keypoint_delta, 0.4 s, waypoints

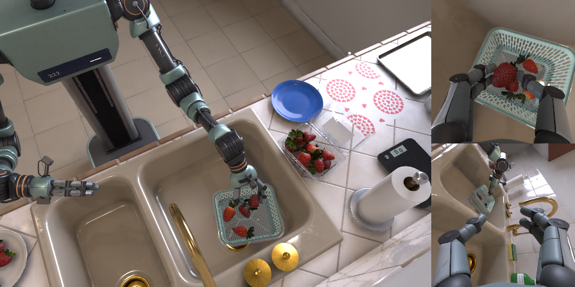R -340 820 298, 98 19 4, 19 -91 -38, 58, tips 0 -38 146, 12 37 147, -12 37 147. L 140 1024 327, 39 78 -49, -86 12 -49, 33, tips 0 31 145, 12 -19 146, -12 -19 147. Camera 1167, 1 88 47, 100 -1 0

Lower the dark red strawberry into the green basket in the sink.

R500500500499504502501496498t500500500i500500500m500500500 L510559487511500508485504494t500497500i500501500m500503499
